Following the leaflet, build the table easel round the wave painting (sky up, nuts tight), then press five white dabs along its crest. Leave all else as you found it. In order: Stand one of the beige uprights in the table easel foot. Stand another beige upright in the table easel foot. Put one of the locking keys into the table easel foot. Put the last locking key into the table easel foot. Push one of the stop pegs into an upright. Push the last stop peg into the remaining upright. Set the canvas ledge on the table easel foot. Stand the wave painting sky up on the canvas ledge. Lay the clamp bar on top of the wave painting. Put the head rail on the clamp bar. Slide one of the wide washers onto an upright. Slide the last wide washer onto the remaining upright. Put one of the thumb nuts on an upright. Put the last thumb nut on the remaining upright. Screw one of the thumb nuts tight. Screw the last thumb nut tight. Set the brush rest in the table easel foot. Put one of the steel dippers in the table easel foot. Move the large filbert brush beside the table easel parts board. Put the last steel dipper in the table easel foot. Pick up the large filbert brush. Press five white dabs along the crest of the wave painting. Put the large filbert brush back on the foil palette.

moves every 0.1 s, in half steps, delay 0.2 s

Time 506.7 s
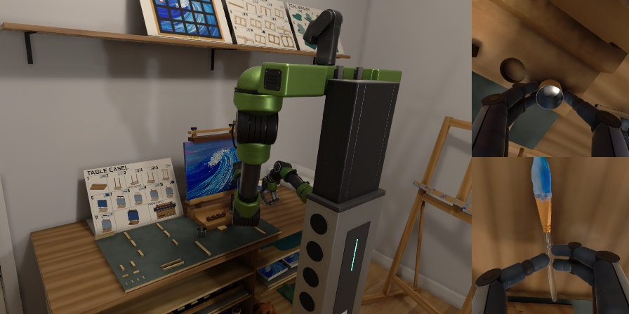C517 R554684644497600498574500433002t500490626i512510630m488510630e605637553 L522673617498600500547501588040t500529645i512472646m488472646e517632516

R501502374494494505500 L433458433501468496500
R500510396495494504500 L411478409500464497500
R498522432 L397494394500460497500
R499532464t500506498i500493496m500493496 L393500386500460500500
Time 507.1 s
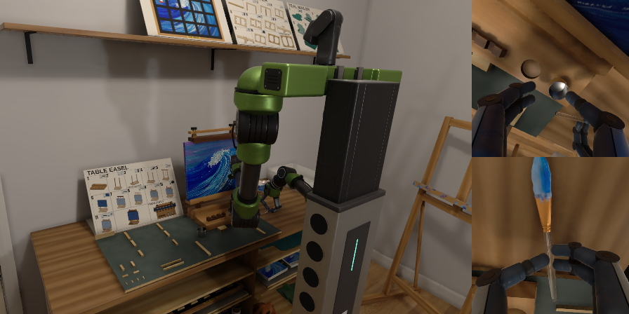C517 R555685622495600494577500436002t500490626i512510630m488510630e614636537 L515664610500600501536499593046t500532645i512469646m488469646e515634509

R501526488t500502500i500497499m500497499 L391502385500460500500
Rt500499500i500501500m500501500 L393502383500460500500
R501504498t500498499i500502500m500502500 L394504384499460502500
Rt500501499i500500499m500500499 L395508383499460502500
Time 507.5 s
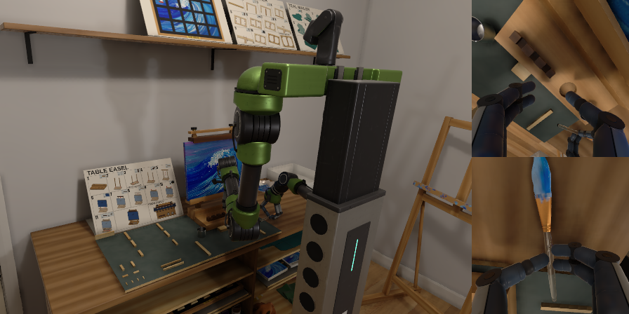C517 R554689615494600493578500437003t500489628i512510630m488510630e616635534 L497664592501600502514498599047t500532645i512469646m488469646e515637493

Rt500500499i500501500m500501500 L397516384496458502500
R500496500t500495500i500506500m500506500 L403524389496460502500
R503474502t500492502i500508501m500508501 L432520420496472502500
R505448506t500491503 L463512455
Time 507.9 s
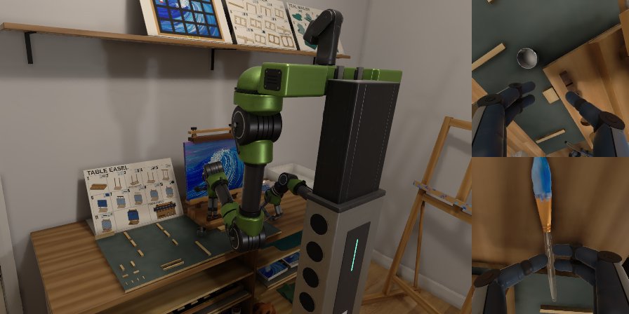C517 R554689615494600493578500437006t500488626i512512630m488512630e616635534 L480665573501600501490499600047t500532645i512469646m488469646e520637481

R508426509t500496502i500503500m500503500
R507424510t500499501 L497500498499498502500
R507444508m500499500
hold
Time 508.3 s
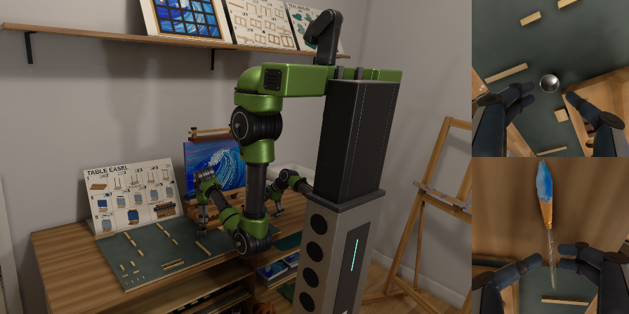C517 R555679617494600493578500437021t500480629i512518630m488518630e615636535 L473668565500600500481500598047t500532645i512469646m488469646e522637479

L501500498
R501496498
hold
hold
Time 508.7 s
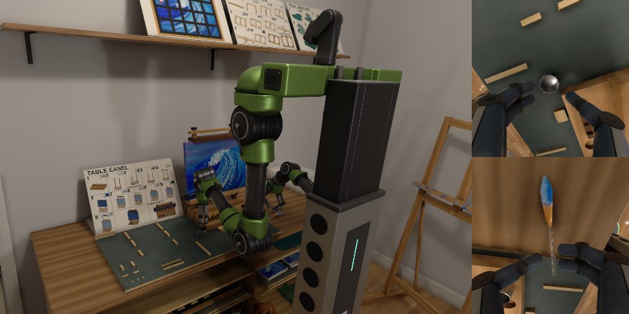C517 R556676617494600493578500437020t500481629i512518630m488518630e614636536 L473668565500600500480500598047t500532645i512469646m488469646e521637479

hold
hold
R501500498 L503498500
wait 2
R501500498
L501500498
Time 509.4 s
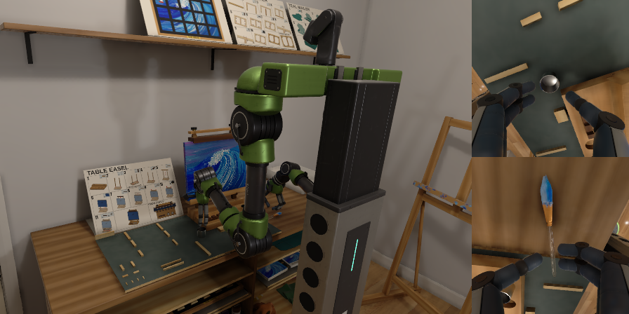C517 R556676617494600493578500437020t500481629i512518630m488518630e614636536 L473668565500600500481500598047t500532645i512469646m488469646e521637479

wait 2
Rt500498503i500502503m500502503
Rt500486512i500513511m500514511
Rt500465518i500534518m500534517
Rt500453514i500543514m500544514
Rt500459505i500539506m500539506
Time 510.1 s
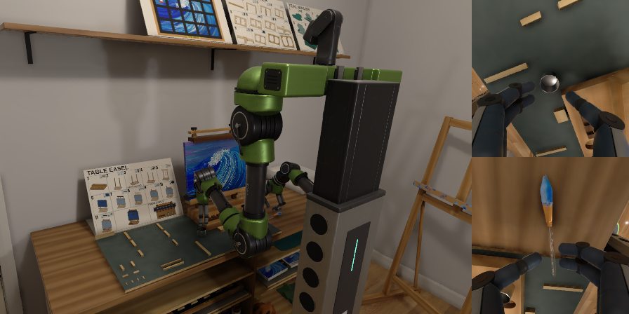C517 R556676617494600493578500437035t500473637i512525637m488525638e614636536 L473668565500600500481500598047t500532645i512469646m488469646e521637479

Ri500522500
Rt500489498i500514498m500514498
Rt500496499
Rm500504499
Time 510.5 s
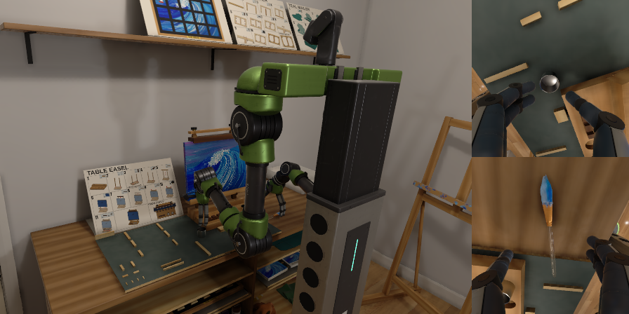C517 R556676617494600493578500437126t500426646i512570648m488570648e614636536 L473668565500600500481500598047t500532645i512469646m488469646e521637479

L501516498
L501548498
L502568497
L502566497
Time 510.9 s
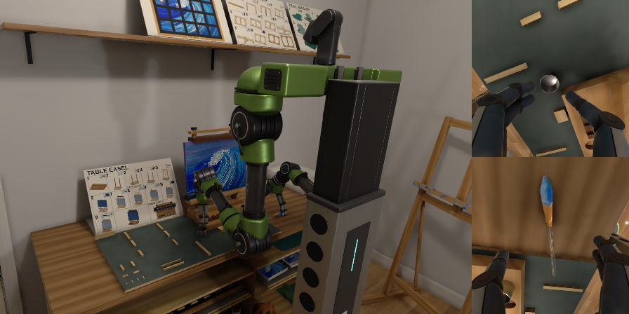C517 R556676617494600493578500437126t500425645i512574647m488574647e614636536 L473669565500600500480500598047t500532645i512469646m488469646e522637478

L502546497
L501524498
hold
hold
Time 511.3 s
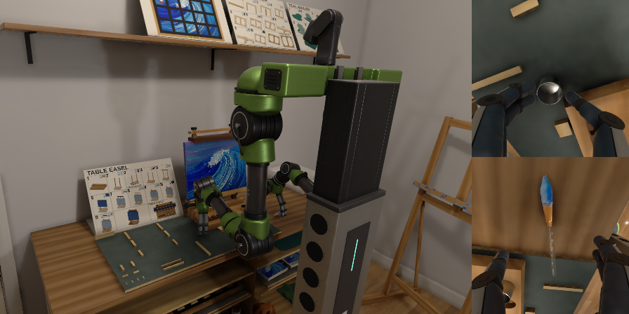C517 R556676617494600493578500437126t500425645i512574647m488574647e614636536 L473679565500600500481500598047t500532645i512469646m488469646e523637477

Lt500495500i500504500m500504500
hold
Li500504500m500504500
Lt500495500i500504500m500504500
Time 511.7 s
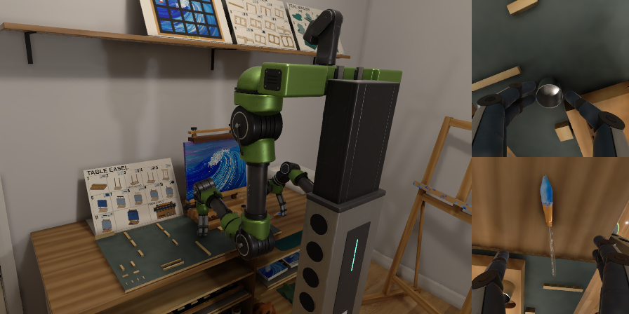C517 R556676617494600493578500437126t500425645i512574647m488574647e614636536 L473680565500600500480500598041t500529645i512471646m488471646e523637476

Lt500496500i500504500m500504500
Lt500496500i500504500m500504500
Lt500501500i500499500m500501500
Lt500496499i500502500m500502500
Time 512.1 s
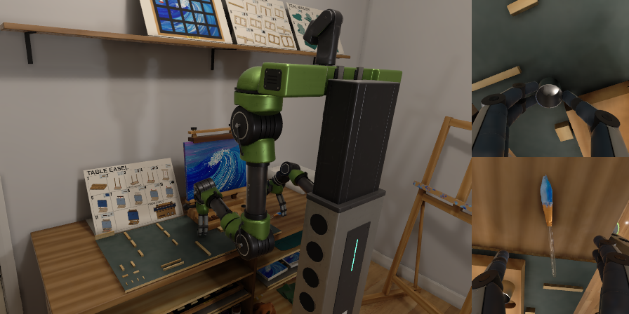C517 R556676617494600493578500437126t500425645i512574647m488574647e614636536 L473680565500600500480500598034t500526646i512474647m488475647e523637476

Lt500492498i500505499m500505499
Lt500488497i500508498m500508498
Lt500490497i500508498
Lt500490497i500509498m500509498
hold
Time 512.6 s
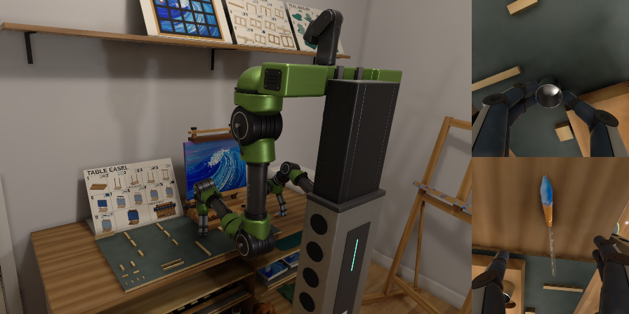C517 R556676617494600493578500437126t500425645i512574647m488574647e614636536 L473680565500600500481500598032t500524645i512475646m488475646e523637476

hold
Rt500509500i500492500m500492500 L501464498i500509498
Rt500512500i500488500m500488500 L505432504500502500500
Rt500511500i500489500m500489500 L522410521500510500500
Rt500511499i500490499m500490499 L541416543500518500500
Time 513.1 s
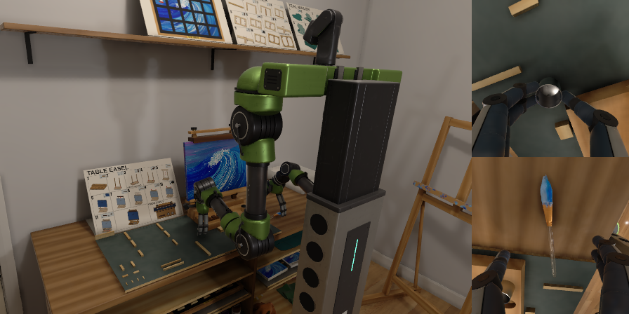C517 R556676617494600493578500437117t500432646i512567647m488567647e614636536 L473676565500600500481500598032t500524645i512475647m488475647e523637477

Rt500511500i500490500m500489500 L566434569500524500500
Rt500511500i500489500m500489500 L582452591501528498500
Rt500512500i500488500m500488500 L593466603501528498500
Rt500511500i500489500m500489500 L596474609501528498500
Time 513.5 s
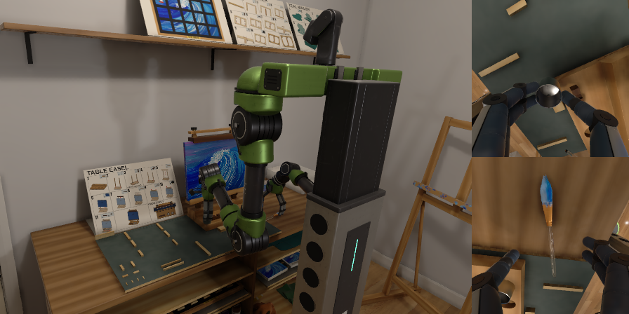C517 R556676617494600493578500437088t500447646i512553647m488552647e614636536 L484663577500600500495500600032t500524645i512475647m488475647e518637484

Rt500511500i500489500m500489500 L597482611501528498500
Rt500512500i500488500m500488500 L595494613501528498500
Rt500512500i500488500m500488500 L589514608501530498500
Rt500512500i500488500m500488500 L581534600500528500500
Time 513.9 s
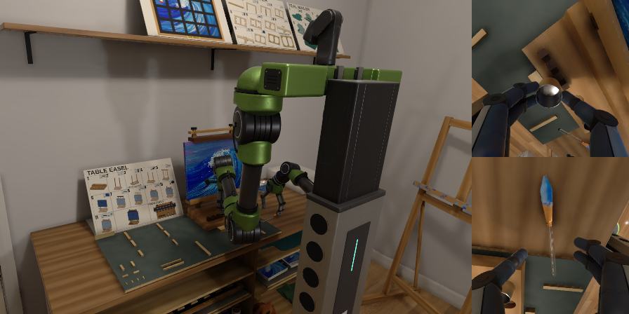C517 R556676617494600493578500437065t500459646i512541647m488541647e614636536 L498660594500600500509500600032t500524645i512475647m488475647e515636498

Rt500512500i500488500m500488500 L556550569500522500500
Rt500512500i500487500m500488500 L530554537
R501498498t500511500i500488500m500488500 L510542510
Rt500506498i500495499m500495499
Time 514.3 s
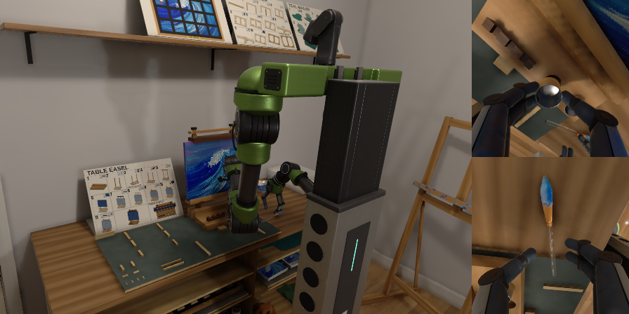C517 R556676617494600493578500437036t500473646i512527647m488527647e614636536 L508667607499600499522501598032t500524645i512475647m488475647e515635508

Rt500503500i500497500m500497500
Rt500505499i500496499m500496499
Rt500512496i500490497m500491497 L500500500
Rt500502499i500497499m500498499
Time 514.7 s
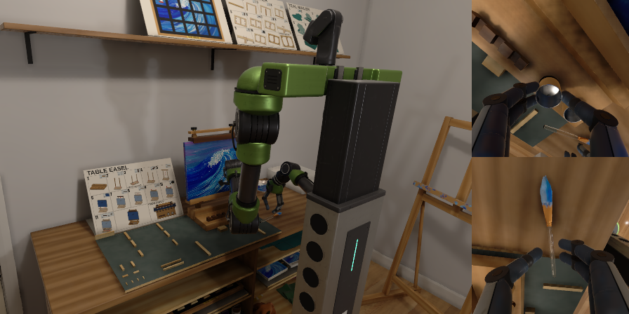C517 R556676617494600493578500437020t500481645i512519646m488519646e614636536 L509670607500600500523500597032t500524645i512475647m488475647e515635507

Rt500497501i500501501m500501501 L501502498501500498500
Rm500503502 L501506498501500496500
L502510497500500493500
L501512498
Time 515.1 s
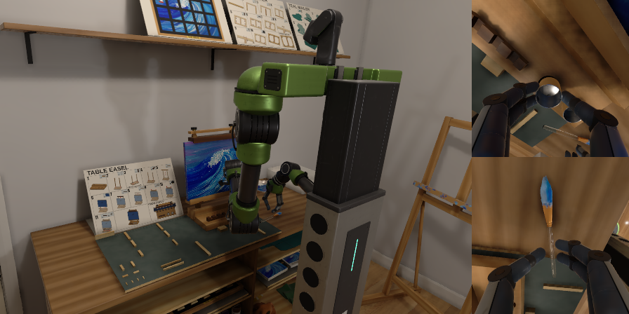C517 R556676617494600493578500437018t500482645i512517646m488518646e614636536 L509671608501600500523500597032t500524645i512475647m488475647e515635507

L500512497
L500512497
L500516497
L500518497t500492498i500510497m500510497
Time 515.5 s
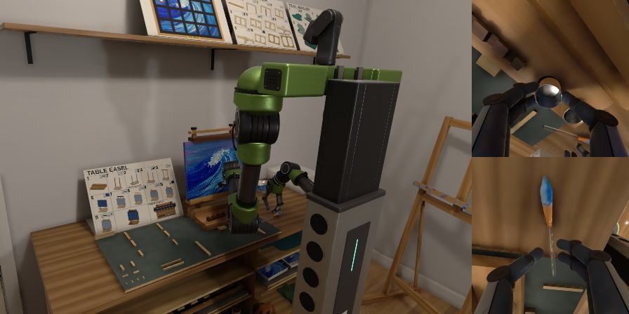C517 R556676617494600493578500437020t500481645i512518647m488518647e614636536 L509672608503600500523499597031t500523645i512474647m488475647e515635507

L501518498
L501496498
L503492500
hold
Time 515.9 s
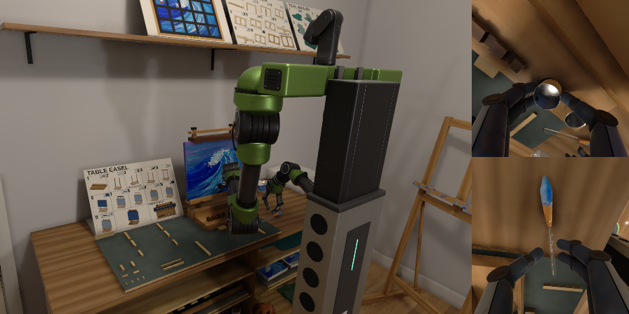C517 R556676617494600493578500437020t500481645i512518647m488518647e614636536 L509673607503600500523499597032t500523645i512474647m488475646e515635506

hold
hold
hold
hold
L498500496
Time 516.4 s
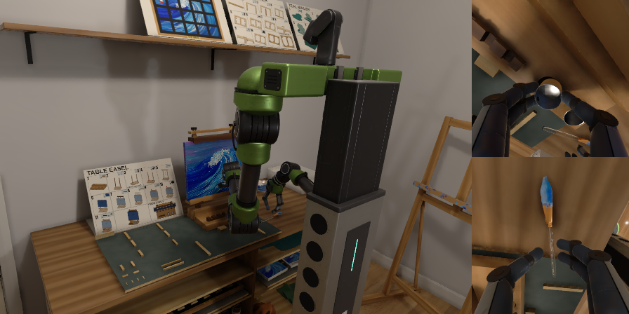C517 R556676617494600493578500437020t500481645i512518647m488518647e614636536 L509673608503600500523499597032t500524645i512475646m488476646e515635507

L496504495
L498508496
L500510497
L500512497
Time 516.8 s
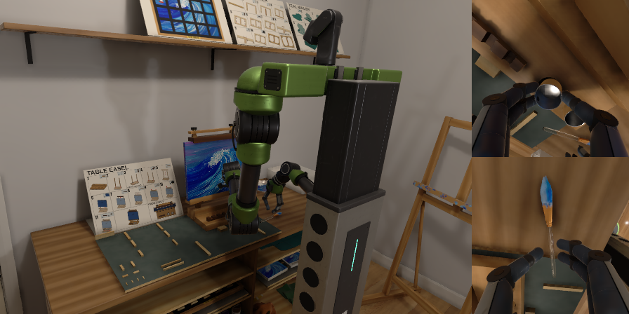C517 R556676617494600493578500437020t500481645i512518647m488518647e614636536 L509673607503600500522499597032t500524645i512475646m488476646e515635506

L500514497
L501498498
L501496498
hold
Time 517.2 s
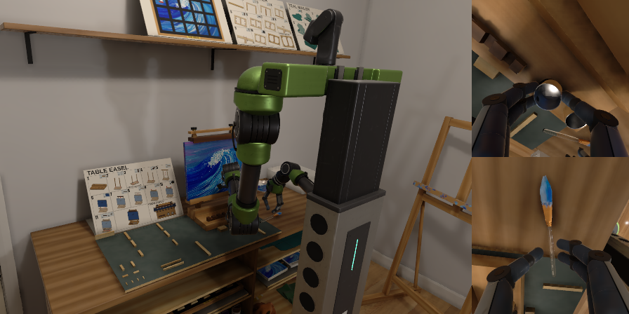C517 R556676617494600493578500437020t500481645i512518647m488518647e614636536 L508674607503600500522499597032t500524645i512474646m488476646e515635506

hold
hold
hold
hold
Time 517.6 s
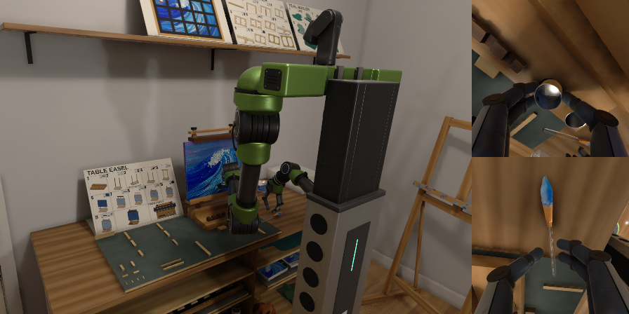C517 R556676617494600493578500437020t500481645i512518647m488518647e614636536 L509673607503600500523499597032t500524645i512475646m488476646e515635506

L498500496
L496504495
L498506496
L500510497
L500512497
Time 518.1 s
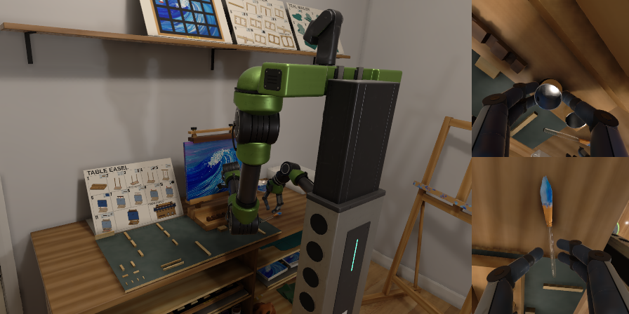C517 R556676617494600493578500437020t500481645i512518647m488518647e614636536 L508674607503600500522499597032t500524645i512475646m488476646e515635506

L500512497
L501498498
hold
hold
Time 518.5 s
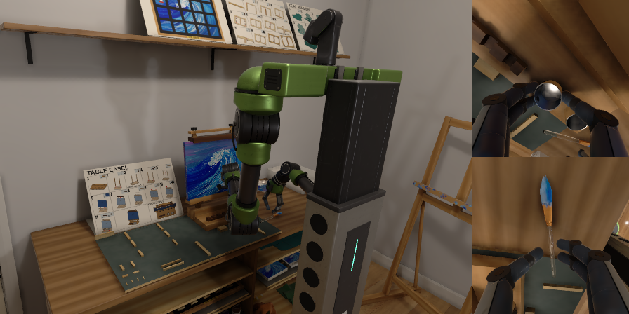C517 R556676617494600493578500437020t500481645i512518647m488518647e614636536 L508674607503600500522499597032t500524645i512474646m488476646e515635506

hold
hold
hold
R500528497 L501508498t500488496i500511497m500510497
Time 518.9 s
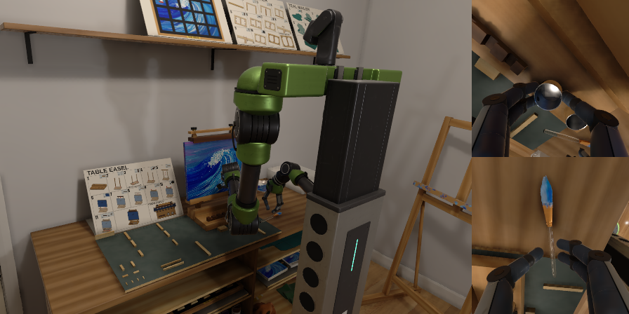C517 R556676617494600493578500437020t500481645i512518647m488518647e614636536 L508674607503600500522499597032t500524645i512475646m488476646e515635506

R498554496 L501514498t500481493i500517495m500515495
R499566494 Lt500480493i500518495m500516495
R500556497 Li500519494m500517495
R501534498
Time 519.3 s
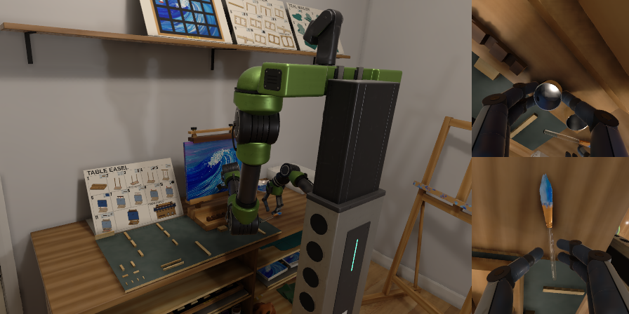C517 R556682617494600493578500437020t500481645i512518647m488518647e615636535 L508675607503600500522499597031t500523644i512474647m488476646e515635506

hold
hold
Rt500504500i500495500m500496500 L502510497t500486496i500515496m500513497
Rm500495500 Lt500495499i500505499m500505499
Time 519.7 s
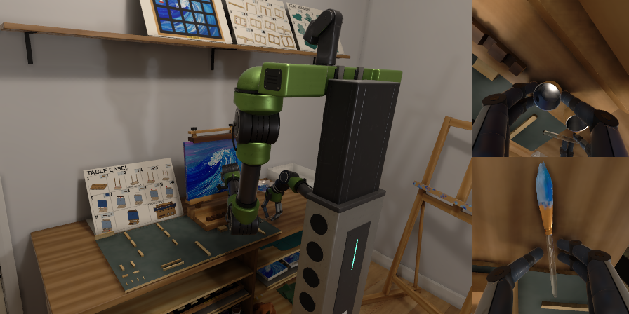C517 R556687617494600493578500437020t500481645i512518647m488518647e615636535 L508675607503600500522499597031t500523644i512474647m488476646e515635506

Rt500504500i500495500m500495500 Lt500501500i500499500m500499500
Rt500504500i500494500m500495500 L502508497t500502500i500498500m500498500
Rt500504500i500495500m500495500 Lm500499500
Rt500504500i500495500m500495500
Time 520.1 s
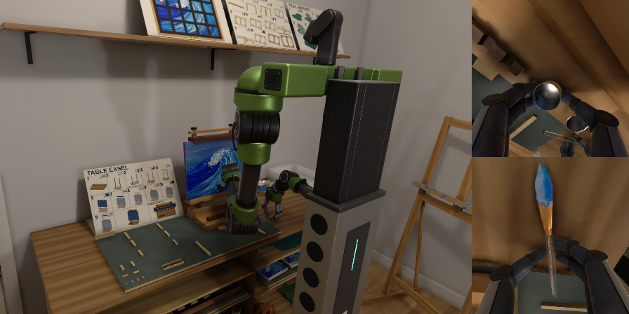C517 R556687617494600493578500437011t500485645i512513647m488513647e615636535 L508676607503600500522499597035t500525644i512473646m488474646e515635506

Rt500501500i500499500m500499500
Rt500508497i500493497m500493497
Rt500515492i500487494m500488494
Rt500521489i500483492m500483492
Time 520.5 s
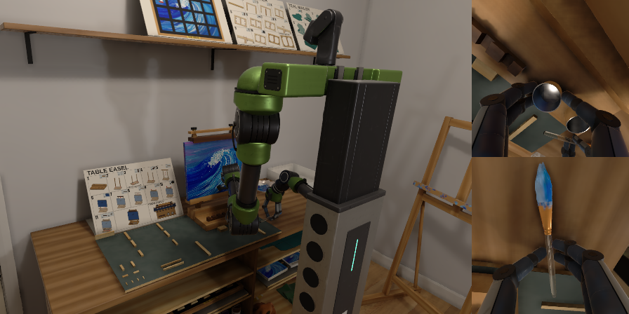C517 R556687617494600493578500437007t500487645i512511647m488511647e615636535 L508676607503600500523500597036t500525644i512472646m488473646e515635506

Rt500519490 Lt500504500i500495501m500496500
Lt500506500i500494500
Ri500483492 Lt500507501i500493501
Lt500504501i500493501
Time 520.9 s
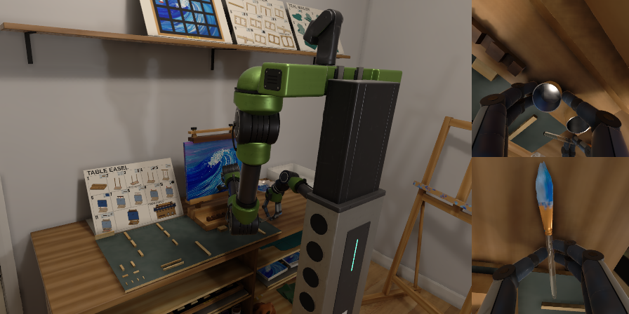C517 R556687617494600493578500437005t500489644i512510647m488510647e615636535 L508676607503600500523500597040t500528644i512471646m488471646e515635506

L500498497
L500478497i500494501
L498454493500498500500
L491434481503492500500i500499500
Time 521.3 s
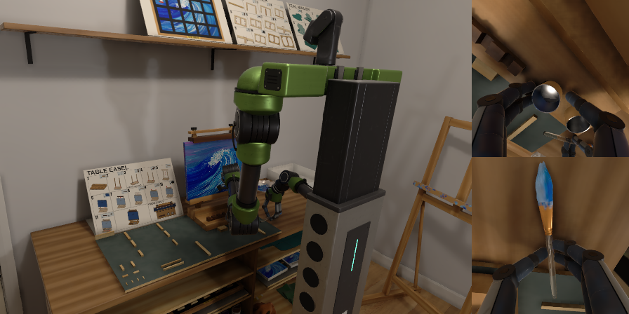C517 R556687617494600493578500437005t500489644i512510646m488510647e615636535 L508674607503600499523500597048t500532645i512465647m488469646e515635506

L481432461503486500500t500501500i500502499m500498500
L466452428503480500500i500503499
L452476397503474500500
L443498376500470500500
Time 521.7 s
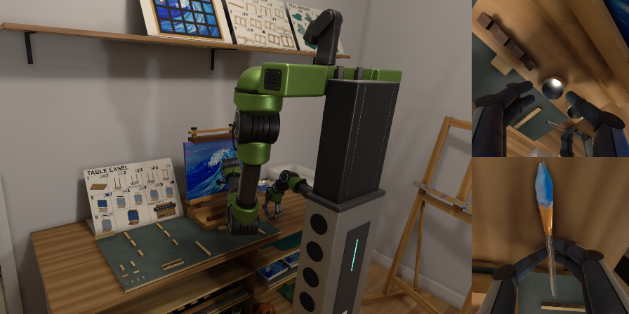C517 R556687617494600493578500437005t500489644i512510646m488510647e615636535 L505664600503600502515498599049t500533645i512466646m488468646e515636503

L440510366500470500500t500501500
L440516366499470502500
L442520367498470503500
L442520367498468503500
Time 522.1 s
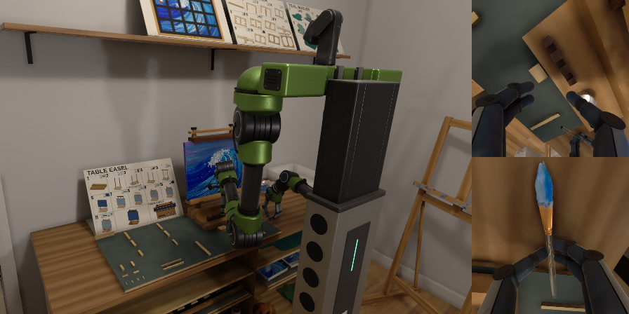C517 R556687617494600493578500437005t500489644i512510646m488510647e615636535 L494666578503600503497497600050t500534645i512467646m488468646e518637484

L443518366495466504500
L446518365495466504500
L451516371494468505500
L466512408496476505500
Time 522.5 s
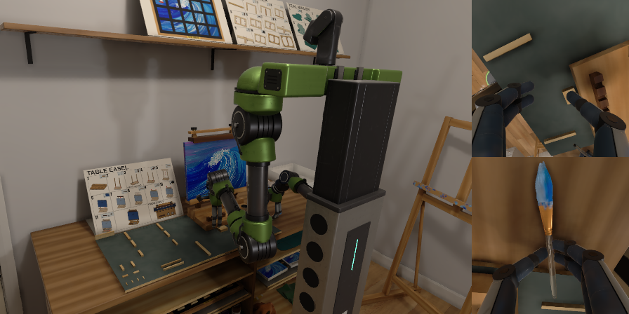C517 R556687617494600493578500437005t500489644i512510646m488510647e615636535 L485669556502600501478499598050t500534645i512467646m488468646e527635467

L481506451
hold
hold
L498500499
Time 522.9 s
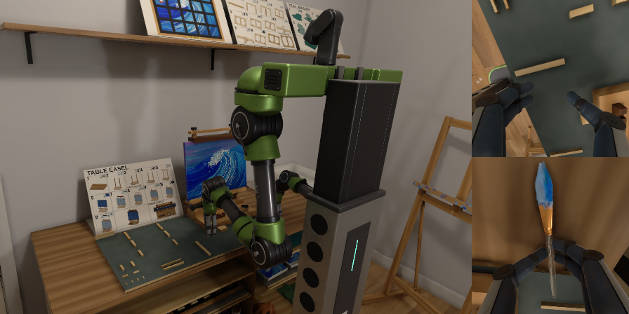C517 R556687617494600493578500437005t500489644i512510646m488510647e615636535 L481670547500600501470499595050t500534645i512467646m488468646e534633461

Rt500518492m500483492
hold
L511496523502506497500
L527492565508518493500
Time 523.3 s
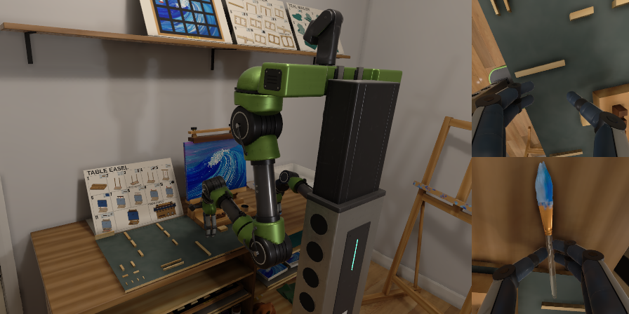C517 R556687617494600493578500437005t500488644i512510646m488510647e615636535 L481670547500600500470500595050t500534645i512467646m488468646e534633461

L541488605513528490500t500498500i500501500m500501500
L550484627517534488500t500494499i500504500m500504500
L554482632517534488500t500498500i500501500m500501500
L556480633518534489500t500501500
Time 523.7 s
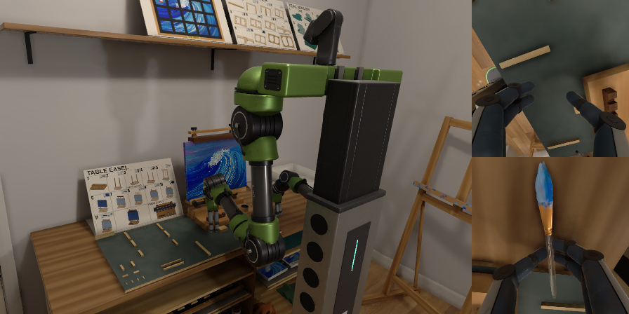C517 R556687617494600493578500437005t500488644i512510646m488510647e615636535 L486669561504600505482496598047t500532645i512468646m488468646e527635468

L558480633518534489500
L560478631520534487500
L561480632518532486500
R501500498500502500500 L558484633517532488500
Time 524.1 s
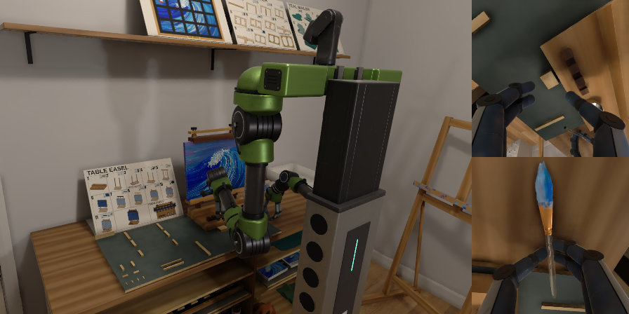C517 R556687617494600493578500437005t500488644i512510646m488510647e615636535 L496666584513598513501487599047t500533645i512468646m488469646e519637482

L548490610514526491500
L532494568
hold
hold
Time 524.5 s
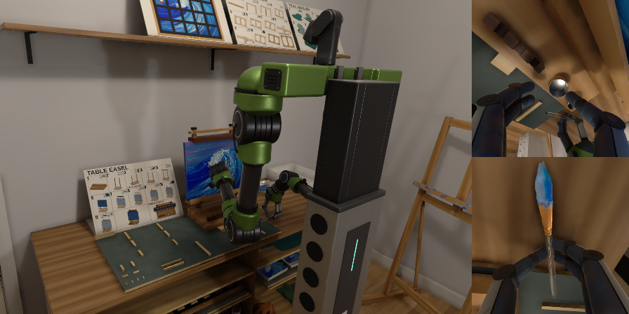C517 R556687617494600493577500437005t500488644i512510646m488510647e615636535 L505664603520596518516479597047t500533645i512468646m488469646e514637496

hold
L500500497501500498500
hold
hold
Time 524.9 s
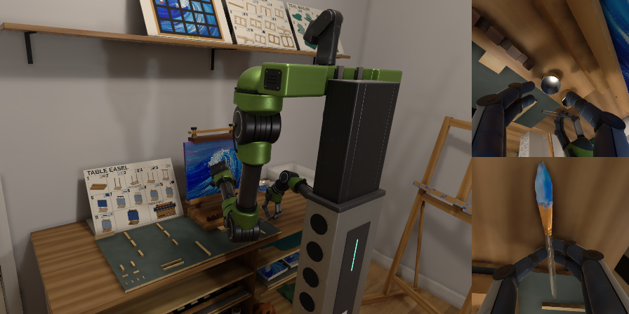C517 R556687617494600493577500437005t500488645i512510646m488510647e615636535 L505664604521596519516478596047t500533645i512468646m488469646e514637496

L505522504503500500500
L510542507506500499500
L513554510
L511546508
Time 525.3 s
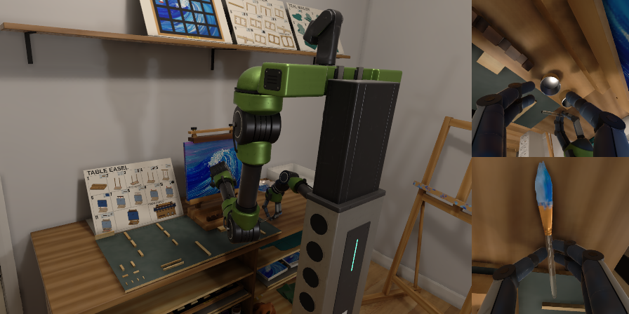C517 R556687617494600493577500437005t500488645i512510646m488510647e615636535 L506667604522596520516477596047t500533645i512468646m488469646e515637496

L508530506
hold
hold
Lt500496500i500504500m500503500
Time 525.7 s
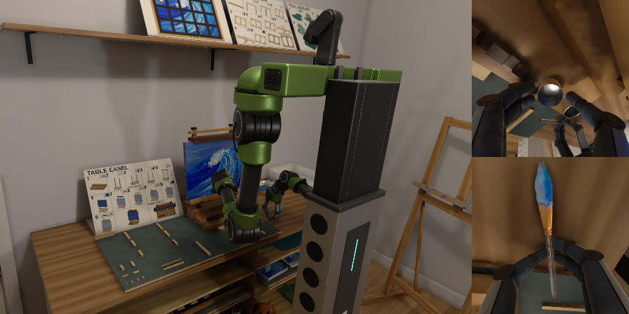C517 R556687617494600493577500437005t500488645i512510646m488510647e615636535 L507673606522595521516475596047t500533645i512468646m488469646e515637495

Lm500504500
Lt500496500i500504500
Lt500496500i500504500m500504500
Lt500496500i500504500m500504500
Lt500496500i500504500
